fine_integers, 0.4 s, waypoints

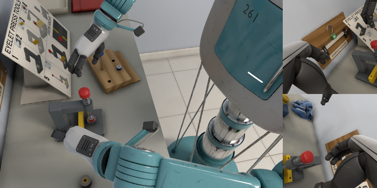R 450 -255 256, 21 -18 -96, 90 42 12, 52, tips 15 13 124, 24 81 126, 6 81 125. L 529 -21 250, -2 -40 -92, -69 67 -28, 96, tips 15 12 123, 21 -106 124, 4 -106 125. Base. Camera 535 249 761, -29 -54 -79, -90 44 3
44995,-25529,25638,15612,23999,-580,5235,1492,1332,12448,2379,8056,12572,640,8077,12501,52948,-2122,25006,10736,-27192,5494,9600,1518,1203,12308,2117,-10568,12423,410,-10621,12530,0,0,0

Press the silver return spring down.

43895,-27464,26766,15639,24021,-621,5266,1500,1307,12448,2377,8074,12573,636,8082,12497,52981,-2068,24975,10744,-27193,5486,9600,1516,1198,12310,2121,-10566,12424,411,-10620,12530,7,2,2
